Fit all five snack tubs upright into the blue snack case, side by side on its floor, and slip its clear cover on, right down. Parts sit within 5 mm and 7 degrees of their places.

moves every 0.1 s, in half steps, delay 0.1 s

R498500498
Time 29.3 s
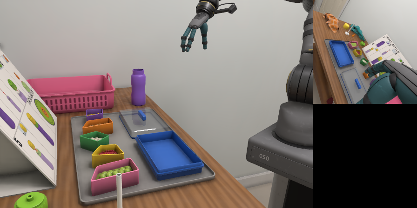C519 R534526474500600500428500431081t513490603i518589604m503590605e617485453

R493500491500504500500t500506501i500494501m500494500
R487500480500510500500t500510501i500489501m500489500
R474502453500524500500t500510503i500494502m500495501
R457508421500542500500t500503500i500499500m500499500
R445516397500554500500t500502500i500498500m500497500
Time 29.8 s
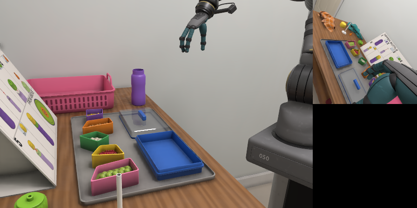C519 R531526470500600500423500436071t513499605i518581606m503582606e617484451

R437522385500560500500t500509500i500492500
R435528383500562500500t500500499i500504499m500499500
R434532381500564500500t500500499i500505498m500498500
R434536379500564502500i500503498m500499500
R436542379500564502500i500499499
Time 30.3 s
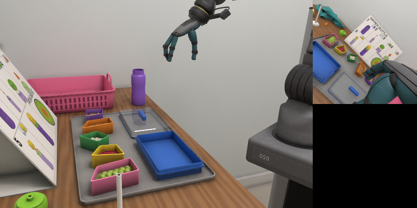C519 R519531448501600500404501473067t513501604i518581606m503580606e619481439

R436546379500564502500t500499500i500498499
R435550381500562502500i500499500
R434554379500562502500
R434556379500562502500
R434560379500564502500
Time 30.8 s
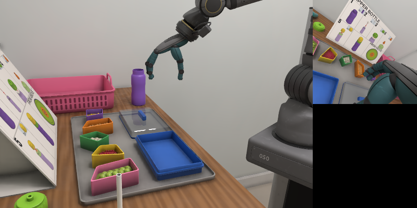C519 R507540424501600501401501517066t513500604i518579605m503579606e611478429

R434564379499564504500
R434568381499566504500
R434572381499566504500
R434576381499564504500
R435580381499564504500
